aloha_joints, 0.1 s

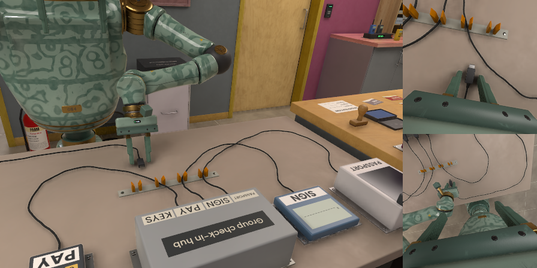R joints 131 5 -90 90 -93 114 -133, 364 46 365, 0 0 -100, 3 -100 0, 110. L joints 69 48 -95 130 63 -96 116, 405 171 15, 42 -2 -91, -3 -100 1, 36. Torso joints 337. Base. Camera 1121 55 464, -82 35 -45, 36 93 5
[1.204, 0.841, -1.662, 2.266, 1.093, -1.672, 2.019, 0.33, 2.291, 0.083, -1.565, 1.575, -1.623, 1.981, -2.319, 1.00, 0.337, 0.000, 0.000, 0.000]

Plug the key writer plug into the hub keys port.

[1.204, 0.841, -1.662, 2.261, 1.099, -1.665, 2.012, 0.00, 2.291, 0.083, -1.566, 1.574, -1.623, 1.981, -2.320, 1.00, 0.337, 0.000, 0.000, 0.000]
